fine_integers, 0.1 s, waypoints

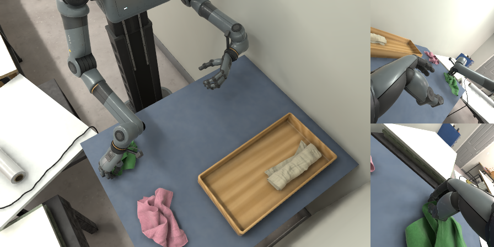R 491 -397 814, 1 -1 -100, 11 -99 1, 1, tips 19 45 118, 25 61 122, 6 64 123, -14 66 121. L 378 122 983, -32 -88 -34, -94 34 0, 69, tips 17 -4 124, 27 -89 125, 6 -90 125, -16 -90 121. Base. Camera 1008 -362 1938, -43 26 -87, 54 84 -1
49095,-39683,81373,31239,1778,204,58,1851,4546,11783,2481,6074,12248,560,6434,12266,-1426,6577,12107,37827,12232,98289,11506,-16411,8101,6906,1665,-402,12364,2745,-8944,12491,560,-8972,12463,-1643,-8976,12091,0,0,0

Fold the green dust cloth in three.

49100,-39610,81031,31217,1764,236,625,1721,3875,12141,2481,6074,12348,560,6342,12255,-1412,6021,12107,37910,12306,98290,11511,-16404,8094,6901,1681,-423,12360,2713,-8800,12484,560,-8819,12469,-1611,-8824,12089,-1,0,1
